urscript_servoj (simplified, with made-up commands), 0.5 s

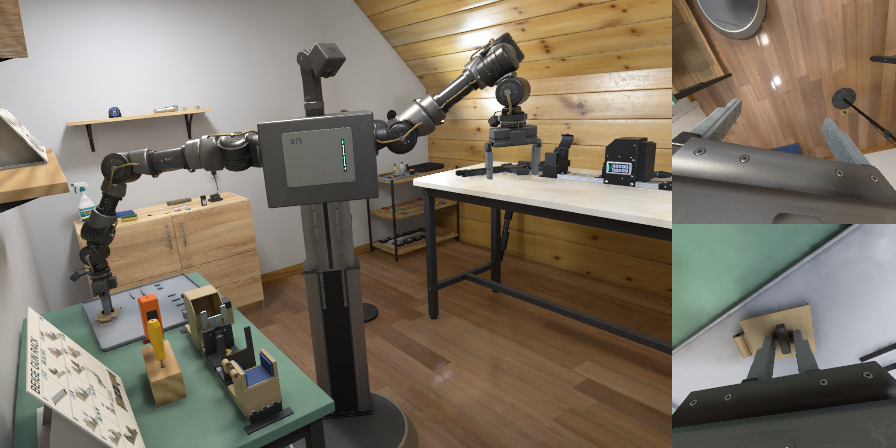R joints 64 94 -147 70 -7 22 -21, 62 -787 878, 0 -1 -100, -97 -26 0, 26. L joints -4 124 9 119 -76 31 127, 352 513 1282, 0 0 -100, 0 100 0, 110. Torso joints 894. Base. Camera 1572 29 1527, -96 0 -27, 3 100 -9
right: servoj([1.1146, 1.6411, -2.5743, 1.2139, -0.1212, 0.3772, -0.3702])
right: rq_move(194)
left: servoj([-0.0696, 2.1578, 0.1605, 2.0810, -1.3188, 0.5394, 2.2204])
left: rq_move(0)
set_torso([0.894])
set_base([0.000, 0.000, 0.0000])

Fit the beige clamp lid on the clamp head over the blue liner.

right: servoj([1.1150, 1.6396, -2.5763, 1.2122, -0.1200, 0.3788, -0.3690])
right: rq_move(251)
left: servoj([-0.0707, 2.1584, 0.1612, 2.0807, -1.3183, 0.5397, 2.2209])
set_base([0.000, 0.000, -0.0001])
